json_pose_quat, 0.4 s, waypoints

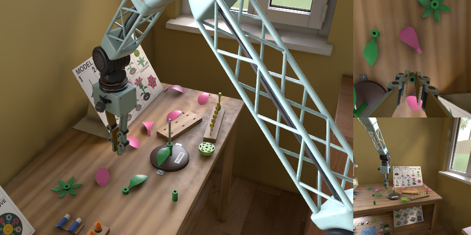R 770 -357 66, 0 0 -100, 96 -27 0, 16. Base. Camera 181 591 943, 31 -77 -57, -93 -38 1
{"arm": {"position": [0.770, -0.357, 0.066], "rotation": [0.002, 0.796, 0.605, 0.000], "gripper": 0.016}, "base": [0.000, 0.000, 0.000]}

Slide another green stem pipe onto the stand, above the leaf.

{"arm": {"position": [0.691, -0.394, 0.191], "rotation": [0.000, 0.824, 0.566, 0.000], "gripper": 0.010}}
